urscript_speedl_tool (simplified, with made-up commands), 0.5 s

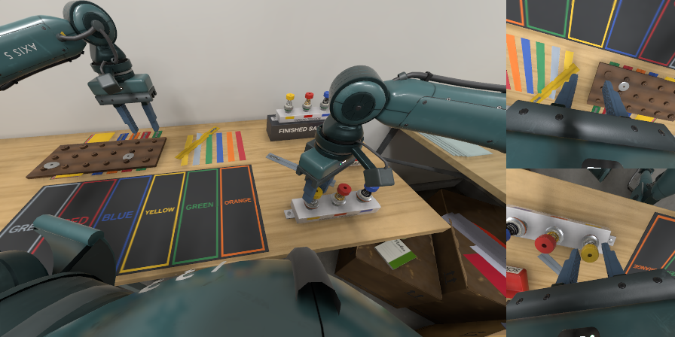R 137 299 227, 1 100 0, -82 1 -57, 37. L -289 239 397, 1 100 0, -98 1 -17, 43. Base. Head 15 45. Camera 384, 0 71 71, 100 0 0

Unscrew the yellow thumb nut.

right: speedl(in_tool([0.000, 0.000, 0.000, 0.00, 0.00, 1.96]), a=5)
right: rq_move(169)
left: speedl(in_tool([0.000, 0.000, 0.000, 0.00, 0.00, 0.00]), a=5)
left: rq_move(156)
set_base([0.000, 0.000, 0.000])
set_head([0.00, 0.00])
